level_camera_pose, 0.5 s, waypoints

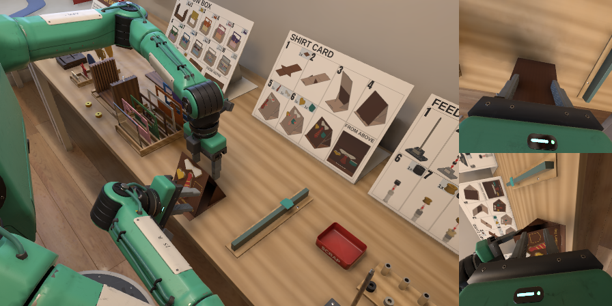R -86 653 538, 60 58 55, -43 82 -39, 33. L -56 660 656, -1 100 0, 67 1 -74, 70. Base. Camera 751, 1 68 73, 100 -1 0
R478663385560558555457582461033 L486665414499600500567501426070 B500500500

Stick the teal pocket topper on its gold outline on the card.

R500662378544580540440560447037
